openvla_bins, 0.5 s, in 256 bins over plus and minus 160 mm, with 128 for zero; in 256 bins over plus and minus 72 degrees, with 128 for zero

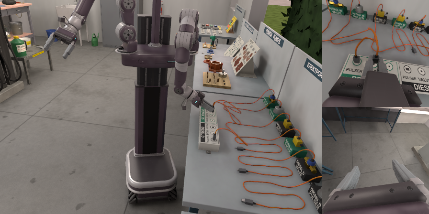R -520 -274 1172, -40 86 -30, -91 -41 5, 94. L 294 9 1393, 83 54 14, -16 46 -87, 17. Base. Camera 1605, 6 -87 -48

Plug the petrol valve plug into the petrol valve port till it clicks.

128 128 128 128 128 128 255 128 129 128 128 128 128 0 128 128 128
